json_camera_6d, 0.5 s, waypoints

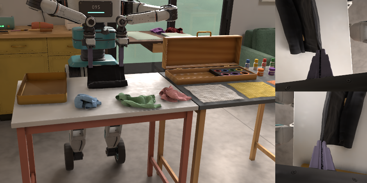R -279 -154 1874, -2 94 35, 26 35 -90, 2. L -101 -166 1921, -3 94 34, -25 -34 91, 2. Base. Camera 618, 3 -94 -35
{"right": {"position": [-0.279, -0.154, 1.874], "rotation": [0.965, -0.070, 0.252, 0.260, 0.345, -0.902], "gripper": 0.002}, "left": {"position": [-0.101, -0.166, 1.921], "rotation": [-0.967, 0.062, -0.249, -0.255, -0.340, 0.905], "gripper": 0.002}, "base": [0.000, 0.000, 0.000]}

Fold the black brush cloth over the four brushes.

{"right": {"position": [-0.268, -0.166, 1.818], "rotation": [0.965, -0.067, 0.252, 0.260, 0.344, -0.902], "gripper": 0.000}, "left": {"position": [-0.090, -0.178, 1.865], "rotation": [-0.967, 0.065, -0.247, -0.254, -0.339, 0.906], "gripper": 0.000}, "base": [0.000, 0.000, 0.000]}
